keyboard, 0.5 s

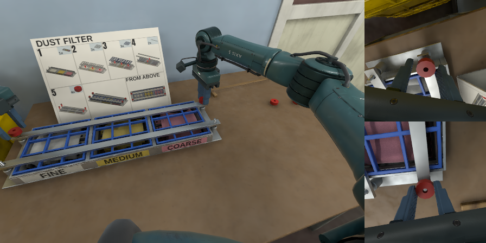R 78 387 542, 1 100 0, -39 1 92, 30. L -509 382 374, 1 100 0, 23 0 97, 42. Base. Head -17 43. Camera 460, 0 68 73, 100 0 0

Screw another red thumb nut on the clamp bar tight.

R> x15 L> q58
